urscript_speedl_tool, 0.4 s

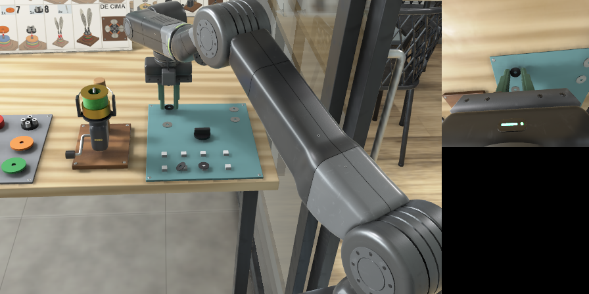R -100 710 1120, 0 100 0, 100 0 9, 23. Base. Camera 734, 3 60 80, 100 -4 0

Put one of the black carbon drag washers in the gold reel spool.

speedl(in_tool([-0.091, -0.078, -0.182, 0.00, 0.00, 0.00]), a=5)
rq_move(214)
set_base([0.000, 0.000, 0.000])
